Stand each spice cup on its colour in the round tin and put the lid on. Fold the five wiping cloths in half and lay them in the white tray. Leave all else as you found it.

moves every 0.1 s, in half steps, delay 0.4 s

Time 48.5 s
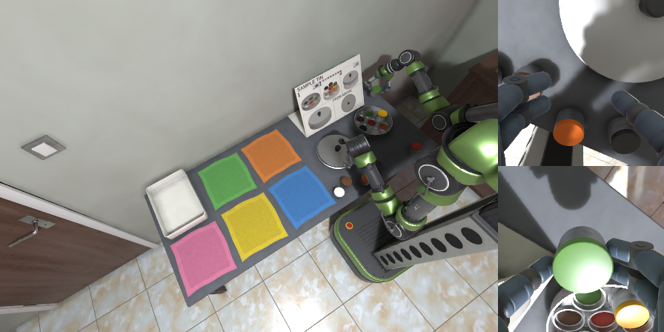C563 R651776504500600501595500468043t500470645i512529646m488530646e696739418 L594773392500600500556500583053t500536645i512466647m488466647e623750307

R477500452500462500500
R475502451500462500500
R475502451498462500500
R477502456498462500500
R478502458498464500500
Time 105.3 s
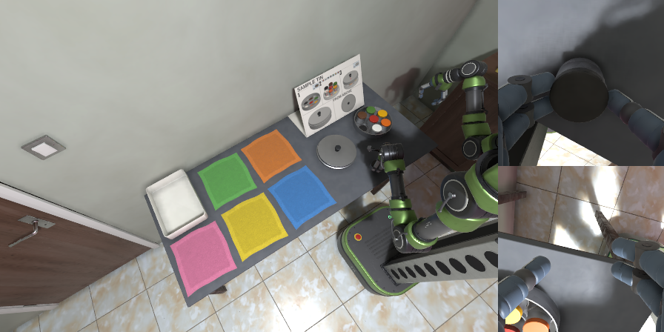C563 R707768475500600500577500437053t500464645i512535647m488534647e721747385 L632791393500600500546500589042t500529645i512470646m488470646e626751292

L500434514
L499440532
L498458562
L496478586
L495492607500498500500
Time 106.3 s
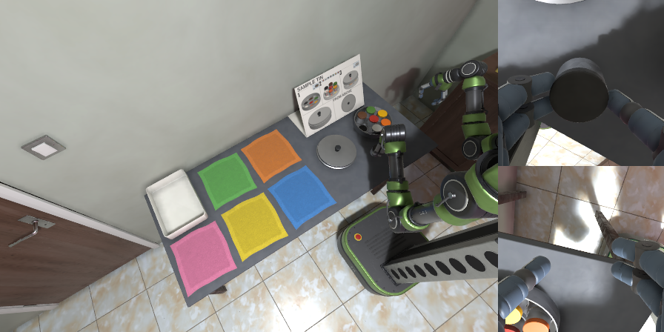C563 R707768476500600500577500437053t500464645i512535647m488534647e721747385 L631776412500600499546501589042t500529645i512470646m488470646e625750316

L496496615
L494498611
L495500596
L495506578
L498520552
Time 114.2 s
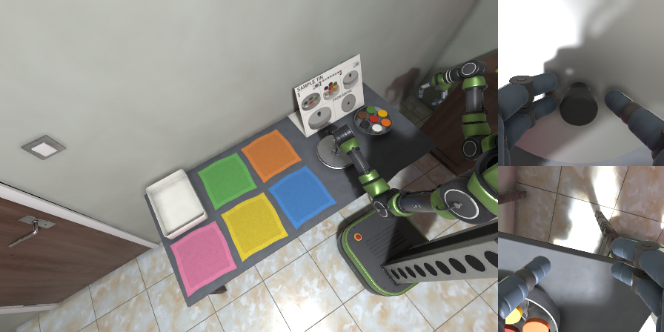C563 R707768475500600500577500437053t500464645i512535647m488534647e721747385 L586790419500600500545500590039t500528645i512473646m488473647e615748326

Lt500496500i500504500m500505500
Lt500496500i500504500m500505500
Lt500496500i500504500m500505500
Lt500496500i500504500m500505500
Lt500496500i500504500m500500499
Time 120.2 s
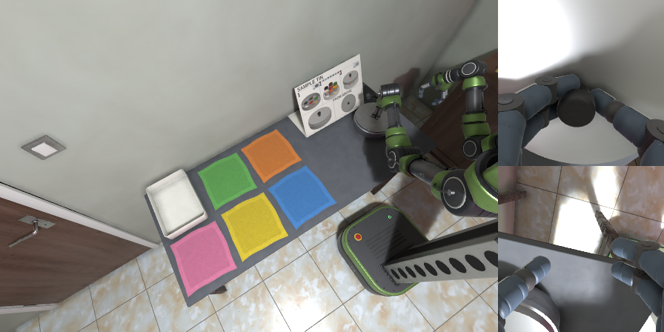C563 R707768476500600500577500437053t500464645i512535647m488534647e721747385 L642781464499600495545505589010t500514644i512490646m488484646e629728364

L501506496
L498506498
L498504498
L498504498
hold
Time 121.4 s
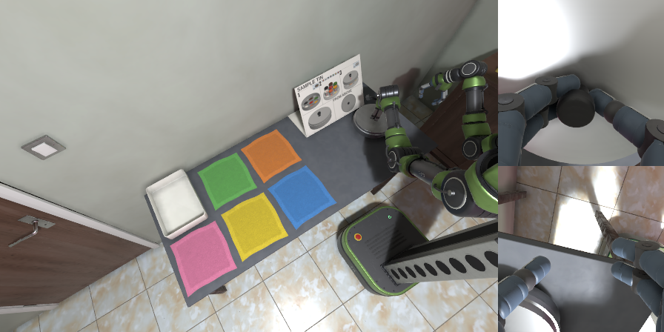C563 R707768475500600500577500437053t500464645i512535647m488534647e721747385 L642783464499600496545504589010t500514644i512490646m488483646e629728364

L499516496
hold
L499518496
hold
Lt500488495i500510496m500513496
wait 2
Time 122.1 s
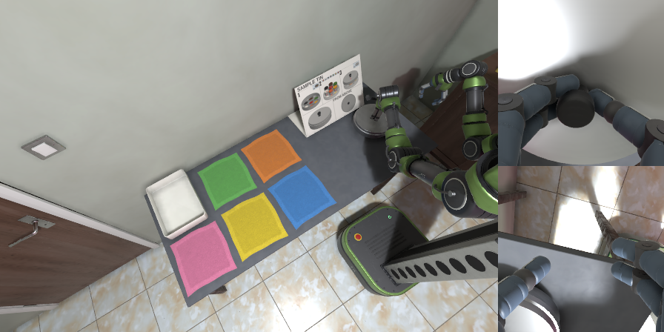C563 R707768475500600500577500437053t500464645i512535647m488534647e721747385 L642783464499600496545504589010t500513643i512490646m488483646e629727364

L499512496
L499508496
L499504496
L499500496
L499498496
L499494496
hold
L499492496
hold
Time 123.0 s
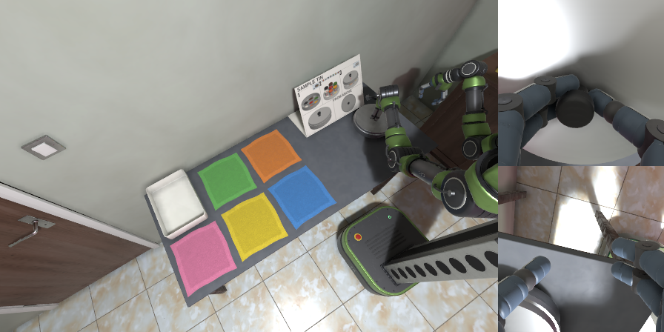C563 R707768476500600500577500437053t500464645i512535647m488534647e721747385 L642783464499600495545505589010t500513643i512490646m488483646e629727365

hold
hold
hold
L500498498
L500500498
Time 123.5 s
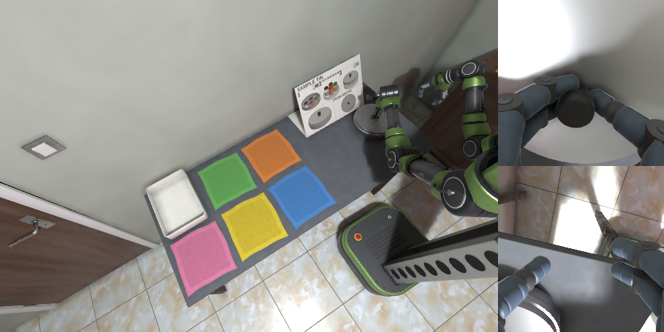C563 R707768476500600500577500437053t500464645i512535647m488534647e721747385 L642783464499600495545505589010t500514644i512490646m488483646e629728364

L500502498
hold
hold
L499498496
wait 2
L498500498t500491497i500507497m500510497
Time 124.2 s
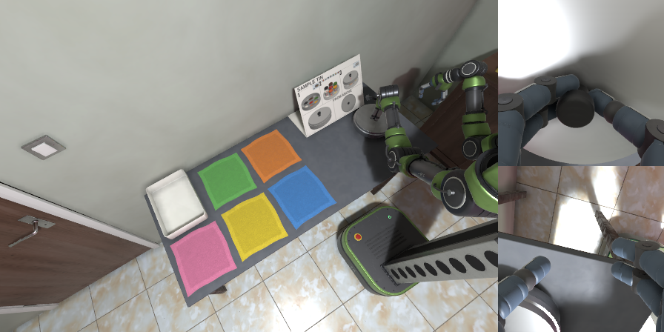C563 R707768476500600500577500437053t500464645i512535647m488534647e721747385 L642783464499600495545505589010t500514644i512490646m488483646e629728364

Lt500497499i500503499m500503499
Lt500501500i500499500m500499500
Lt500502500i500498500m500498500
Lt500503500i500497500m500497500
Lt500504500i500496500m500496500
L501500496t500516501i500481500m500488500
Lt500521502i500477500m500484500
Lt500521502i500483500m500489500
Lt500517501i500494500m500498500
Lt500512501i500501501
hold
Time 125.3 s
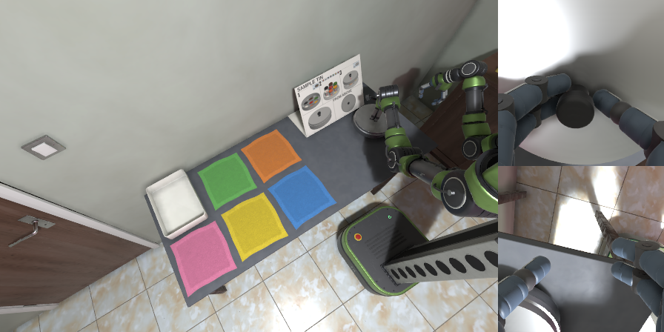C563 R707768476500600500577500437053t500464645i512535647m488534647e721747385 L642783464499600496545504589029t500522644i512478646m488474647e629728364

Li500502500
Lt500502501m500501500
Lt500501501
Lt500499501
Lt500498501
Lt500497500
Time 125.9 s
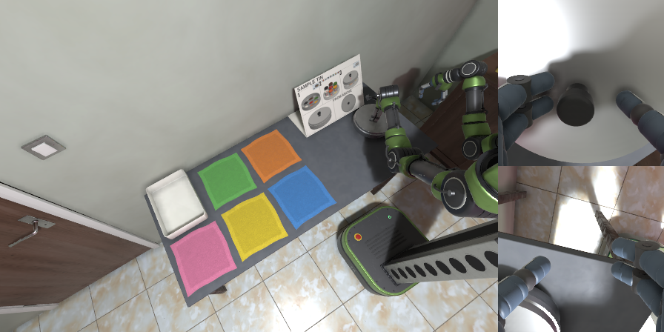C563 R707768475500600500577500437053t500464645i512535647m488534647e721747385 L642783464499600496545504589053t500540646i512470647m488469647e629728364

Lt500496500
Lt500496500
Rt500502500i500497500m500497500 Lt500495500
Rt500505500i500495500m500495500 L499494494t500494500
Ri500495500 L499482494t500494500
Rt500502500i500498500m500498500 L499462496
R499498496t500506499i500495499m500495499 L498446498
R496498489500498500500t500501500i500498500m500498500 L499440494
R491498480500494500500i500499500m500499500 L498444486500502500500t500500499
R483500467500486500500m500501500 L496462461500512500500
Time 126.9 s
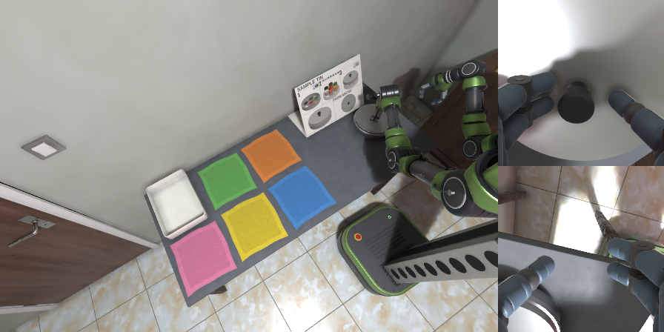C563 R707768476500600500577500437045t500468645i512530647m488530647e721747385 L642780464499600496545504589046t500532646i512470646m488469647e629728364

R475502453500480500500 L494482434500522500500t500501500
R466504436500472500500 L492500410500532498500
R459502425500468500500 L493508395500536498500
R455504416500464500500 L492512387502538498500
R454504411500462502500 L492514385502540498500
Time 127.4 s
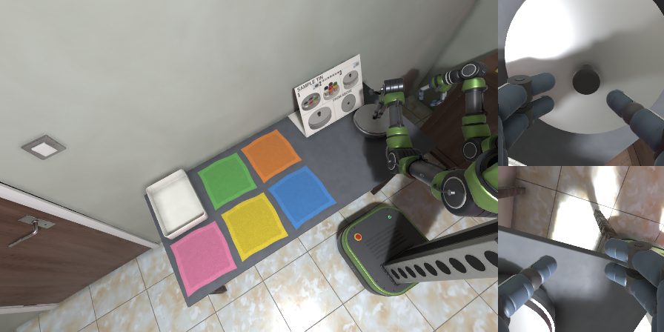C563 R704768471500600500581500442042t500470645i512528647m488528647e721748381 L642771459499600496550504586045t500532645i512470646m488469647e629731361

R452506409500460502500 L492514385500540498500
R452504409500460500500 L492514387500540498500
R452504409500460500500 L493514395500536498500
R452504409498460500500 L493512408500532498500
R452506407498462500500 L493508428500524500500
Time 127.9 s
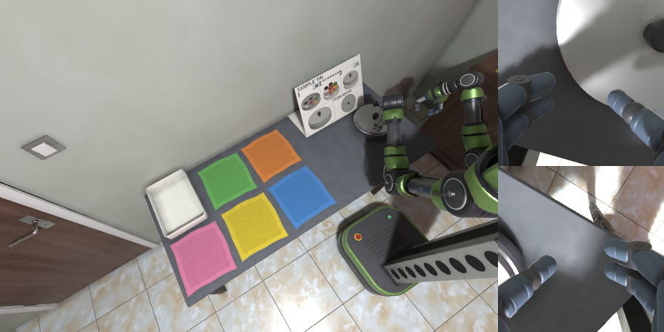C563 R696769456500600501593500463042t500470645i512528647m488529647e720750372 L640773438499600498570502571046t500532646i512470646m488469647e627741346

R452508405498464500500 L496506449500518500500
R453508403500468502500 L499504469
R455506402500470502500 L500502486498506500500
R455506402500472502500
R455508402498472500500
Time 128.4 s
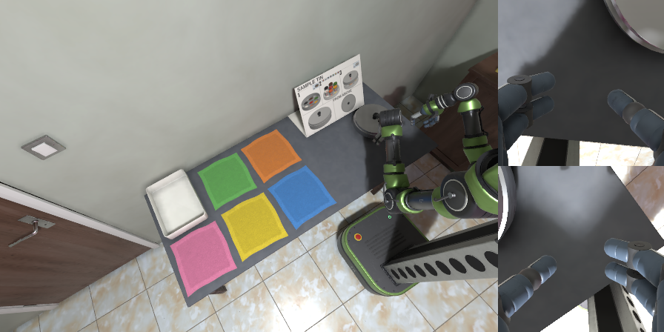C563 R685771436501600501600499491042t500470645i512528647m488529647e721751359 L638775419499600500585501552046t500532646i512470646m488469647e625747329

R455508402498470500500
R455508400498470502500
R455508400500470502500
R455508400500472502500
R455508402498472502500
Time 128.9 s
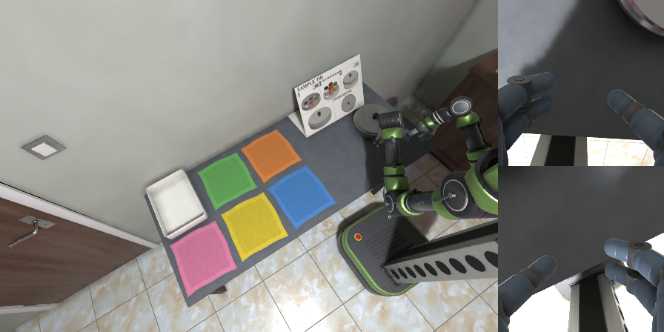C563 R675772415500600501599499514042t500470645i512528647m488529647e726751347 L638776416499600499587501549046t500532646i512470646m488469647e625748326

R457506404498472502500
R461506413498474500500
R466506424500478500500
R473504441500482502500
R480504458500488502500
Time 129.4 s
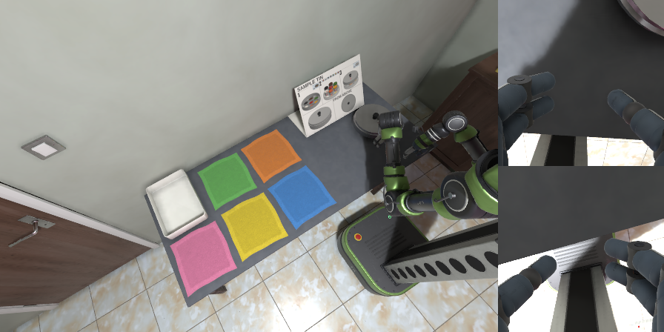C563 R665774394500600501594500535042t500470645i512528647m488529647e736749340 L638776416499600499587501549046t500532646i512470646m488469647e625748327

R488502476
R494500487
hold
hold
hold
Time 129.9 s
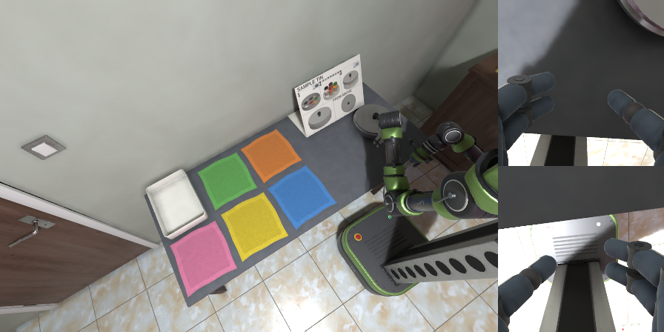C563 R659775381500600501588499548042t500470645i512528647m488529647e742748343 L638776416500600499587501549046t500532646i512470646m488469647e625748327

B500501500
B501506500
R500500498 B503515500
B505524501
B506532501
B507539501
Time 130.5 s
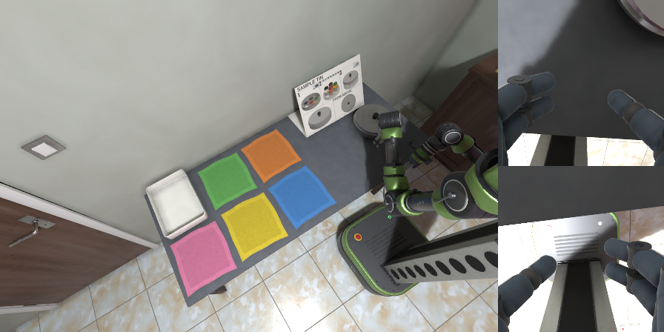C563 R658775380500600500587500549042t500470645i512528647m488529647e741748343 L638776416499600499587501549046t500532646i512470646m488469647e624748326

B508546501
B509552501
B510558502
B511562502
B512565502
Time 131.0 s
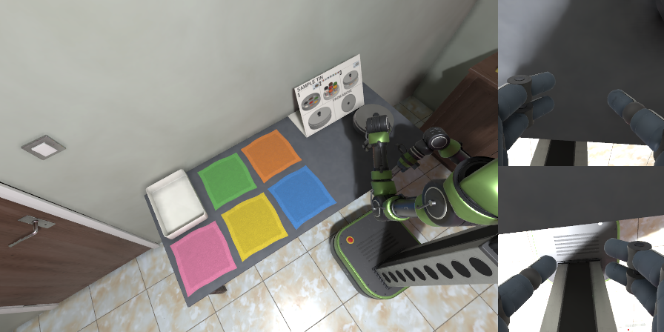C563 R640776373500600500587500549042t500470645i512528647m488529647e723748337 L619776410499600499587501550046t500532646i512470646m488469647e606748320

B513567502
B513569502
B512569501
B512567501
L501498496 B512565502
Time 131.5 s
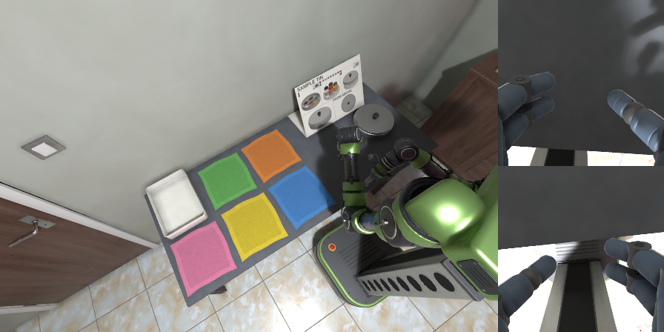C563 R610776363500600500587500549042t500470645i512528647m488529647e698748328 L590776399499600499587501550046t500532646i512470646m488469647e581748311

B511562502
B510557501
B510552501
B509546502
B507539501
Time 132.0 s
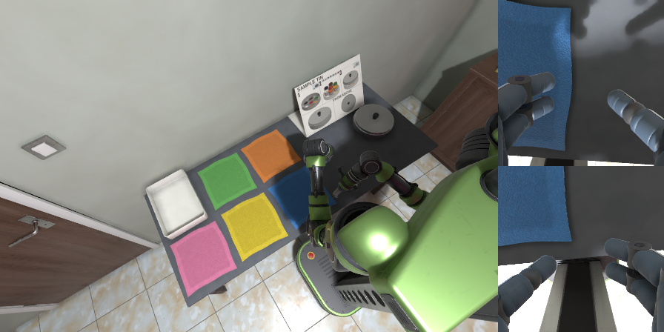C563 R574776350500600501587500550042t500470645i512528647m488529647e662748316 L554776386500600499586501551046t500532646i512470646m488469647e545748298

B505531501
B504523501
B503515500
hold
hold
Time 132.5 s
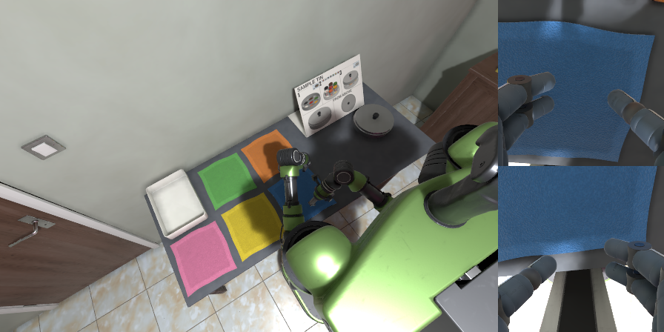C563 R549776341500600501586500550042t500470645i512528647m488529647e636748307 L528776377500600499586501551046t500532646i512470646m488469647e519748288

hold
hold
hold
hold
R498508498 L498508498t500498500i500501500m500502500
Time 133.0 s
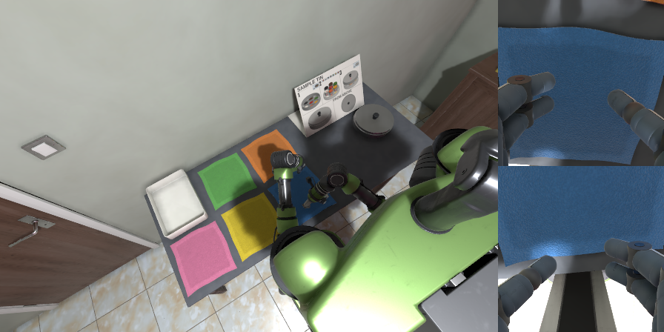C563 R545776339500600500586500550042t500470645i512528647m488529647e629748304 L524776375500600499586501551046t500532646i512470646m488469647e512748285

R498520498 L498518498t500494499i500504499m500505499
R498536498 L498534498t500497500i500502500m500502500
R498546498 L496546497502500500500t500499500
R496554497 L494554497t500502500
R497558495 L494556497502500498500t500501500i500499500
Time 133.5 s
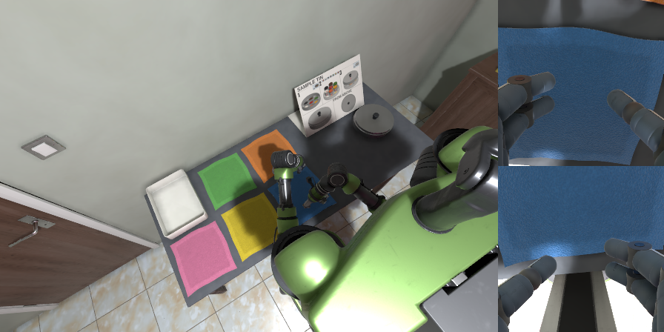C563 R545776339500600500586500550042t500470645i512528647m488529647e629748304 L524776375500600499586501551045t500531646i512470646m488470647e512748285

R497554495 L494552497
R496546497500498500500 L494546497
R498534498 L496536497502500500500
R498526498 L498526498
R500520498 L500520498
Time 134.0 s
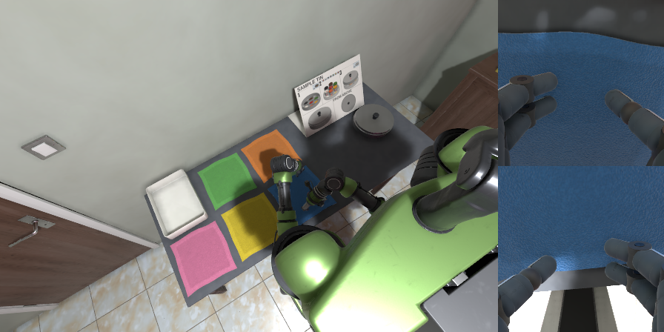C563 R544788339500600500586500550042t500470645i512528647m488529647e632747303 L523788375500600499586500551042t500530645i512471646m488471647e512749282

R500518498 L500516498
R500516498 L500514498
R500514498 L500514498
L500510498
R500504498
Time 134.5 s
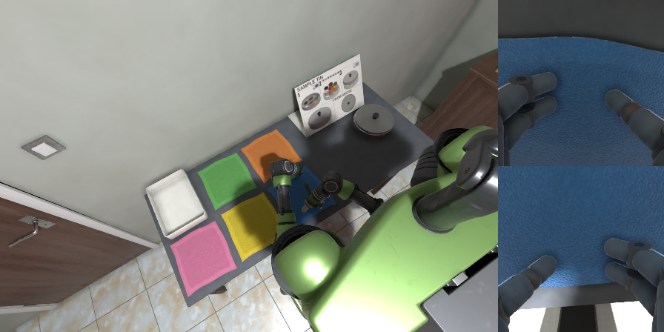C563 R543794339500600500586500551042t500470645i512528647m488529647e632747303 L522794375500600500586500551042t500530645i512471646m488471647e512749280

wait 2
Rt500505500i500495500m500495500 Lt500495500i500504500m500505500
hold
Rt500505500i500495500 Lt500495500m500505500
Rt500505500i500494500m500495500 Lt500495500i500505500m500506500
Rt500505500m500495500 Lt500495500m500506500
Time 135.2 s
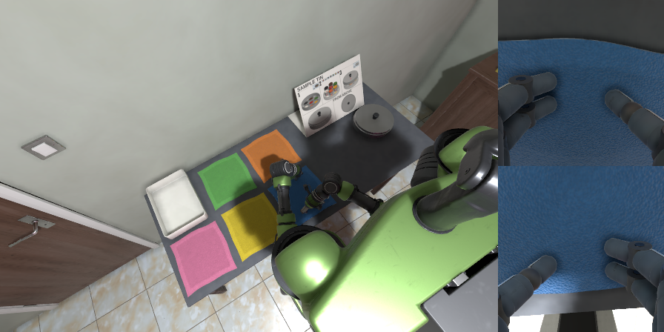C563 R543796339500600500586500551042t500470645i512529647m488529646e632747303 L522796375500600500586500551042t500530645i512471646m488471647e512749280

Rt500505500i500494500m500494500 Lt500495500i500505500m500506499
Rt500505500i500493499m500494499 Lt500495500i500505500m500507499
Rt500505500i500493499m500493499 Lt500495500i500505500m500507499
Rt500505500i500493499 Lt500495500i500505500
Rt500506500i500493500m500494500 Lt500495500i500506500m500506500
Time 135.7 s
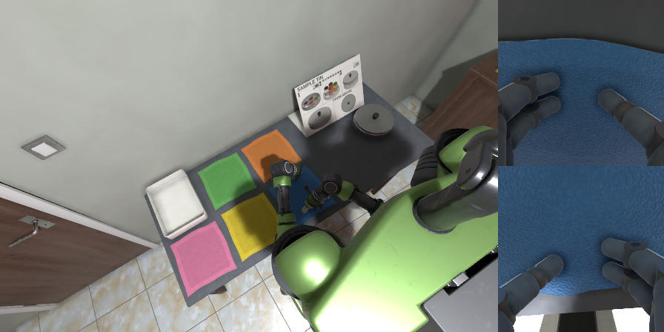C563 R544796339500600500586500551033t500476646i512526647m488526647e632747303 L522796375500600500586500551032t500523645i512474647m488475647e512749280

Rt500506500m500494500 Lt500494500i500506500
Rt500506499i500493499 Lt500494500i500506500m500506500
Rt500507499i500497498m500493499 Lt500494499i500507499m500507499
Rt500507499m500494499 Lt500493499i500507499m500508499
Rm500494500 Lt500493499i500507499m500503499
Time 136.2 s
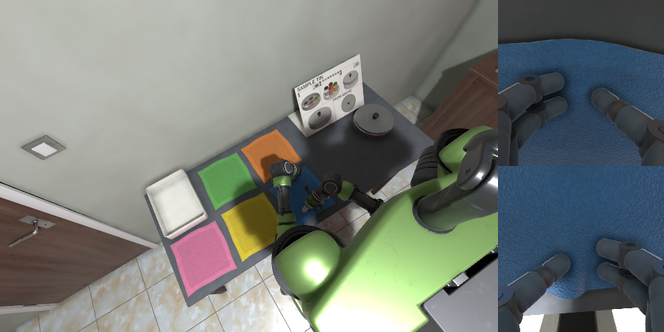C563 R544796339500600500586500551022t500482646i512522647m488521647e632747303 L522796375500600500586500551021t500517646i512477647m488481647e512749280

Rt500500499m500494500 Lt500498500i500506500
Rt500498500i500500501m500494500 Lt500499499i500505500
Rm500494499 Li500506500
Rm500493499 Li500506499
Rm500493499 Li500507499
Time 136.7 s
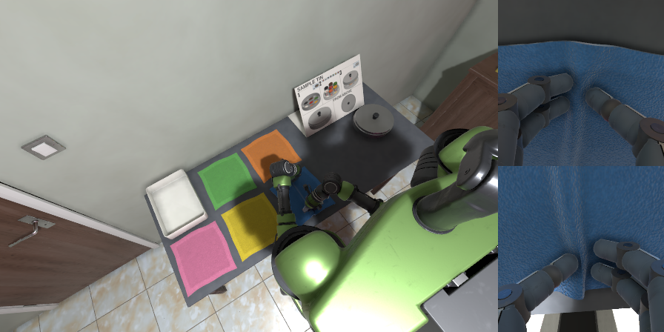C563 R543796339500600500586500551010t500490645i512519646m488514647e632747303 L522796375500600500586500551011t500512647i512486647m488483648e512749280

Ri500501499m500494499 Li500507499
Rm500493499
Ri500501500m500493499 Li500507499
Rm500493499 Li500507499
Rt500503499i500499500m500497498 Lt500498499i500503499m500503499
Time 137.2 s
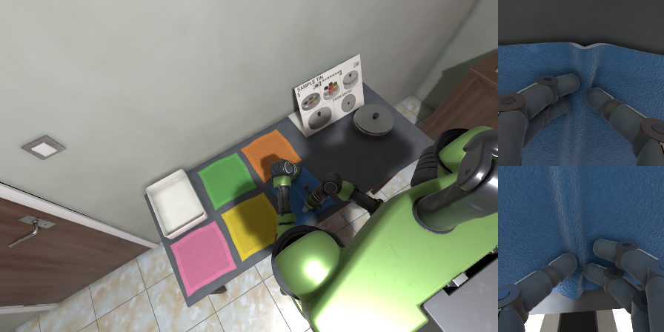C563 R543796339500600500586500551010t500487645i512519647m488509647e632747303 L522796375500600500586500551009t500513646i512490647m488483647e512749280

Rt500506498i500496499m500494497 Lt500494498i500505497m500506498
Rt500509496i500494498m500492496 Lt500491496i500507496m500508497
Rt500508497 Lt500491496i500508496
Lt500492497m500506498
hold
hold
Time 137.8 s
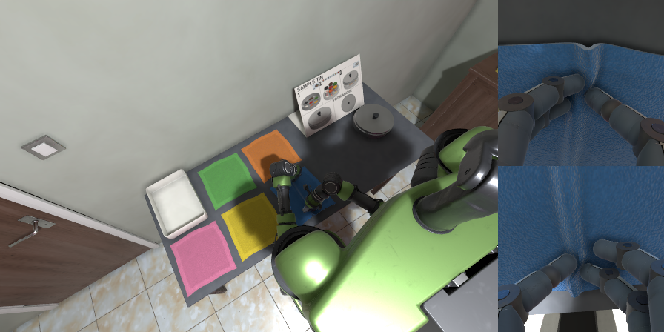C563 R543796339500600500586500551007t500488645i512519646m488506647e632747303 L522796375500600500586500551005t500512646i512494647m488485647e512749280

R500494498t500511495i500496499m500488495 L500492500t500488495i500511495m500509497
R500486498t500517492i500491497m500484492 L500484500t500483492i500516493m500513495
R500478498m500483492 L500478500t500483491i500516492
R500474498 L500474498m500509496
R500472498t500517492 L500472498t500484492i500517492
R500472498 L500470498
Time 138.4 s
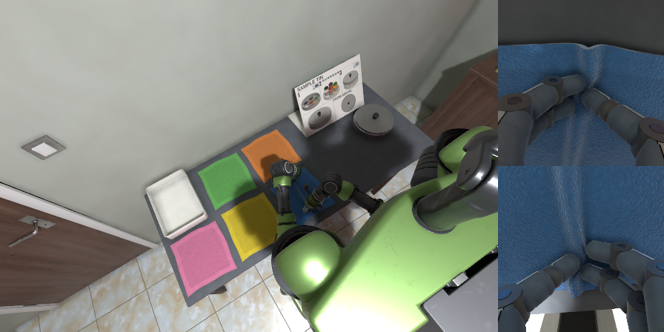C563 R543796339500600500586500551002t500490644i512512644m488506647e632747303 L522796375500600500586500551000t500509644i512494647m488489645e512749280

R500466498500500502500 L500466498500500498500
R500460498497500504500i500493498 L500458498
R500454498 L500452500503500496500
R502450498497500504500 L500448498503500496500
R500446498497500506500i500493497m500482491 L500446498503500496500
